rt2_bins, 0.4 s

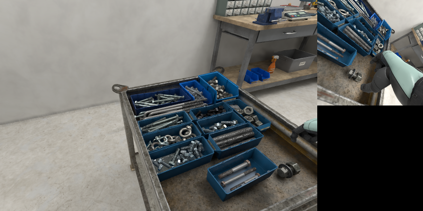R 589 93 159, 0 -12 -99, 100 0 0, 47, tips 15 4 125, 15 89 125, 6 43 74, -10 40 66, -21 39 59. Camera 404 643 589, 77 -26 -59, -33 -94 -1

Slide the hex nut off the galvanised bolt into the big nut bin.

0 134 112 83 124 128 127 131 128 128 128 128 128 128 128 128 128 128 128 128 128 128 128
